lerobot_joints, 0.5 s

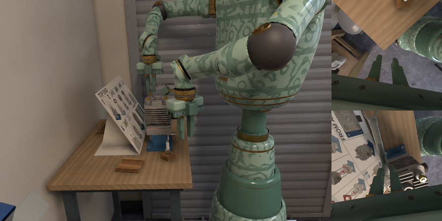R joints 96 54 -123 118 -123 74 -17, 364 -258 231, 0 0 -100, -89 45 0, 14. L joints 63 35 -95 108 88 -93 -150, 351 127 161, 0 0 -100, -97 -24 0, 22. Torso joints 497. Base. Camera 624 828 485, -27 -91 -31, -95 30 -4
{"right_j1.pos": 96.2, "right_j2.pos": 53.6, "right_j3.pos": -123.5, "right_j4.pos": 117.8, "right_j5.pos": -123.0, "right_j6.pos": 73.6, "right_j7.pos": -17.1, "right_grip.pos": 12, "left_j1.pos": 62.6, "left_j2.pos": 34.6, "left_j3.pos": -94.8, "left_j4.pos": 108.4, "left_j5.pos": 88.0, "left_j6.pos": -93.4, "left_j7.pos": -149.9, "left_grip.pos": 20, "t1.pos": 496.6, "forward.pos": 0.0, "left.pos": 0.0, "turn_left.pos": 0.0}

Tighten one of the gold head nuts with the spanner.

{"right_j1.pos": 94.8, "right_j2.pos": 54.0, "right_j3.pos": -122.0, "right_j4.pos": 119.0, "right_j5.pos": -124.6, "right_j6.pos": 74.8, "right_j7.pos": -7.6, "right_grip.pos": 0, "left_j1.pos": 62.6, "left_j2.pos": 34.6, "left_j3.pos": -94.8, "left_j4.pos": 108.3, "left_j5.pos": 88.0, "left_j6.pos": -93.4, "left_j7.pos": -150.0, "left_grip.pos": 20, "t1.pos": 496.6, "forward.pos": 0.1, "left.pos": -0.1, "turn_left.pos": 0.0}
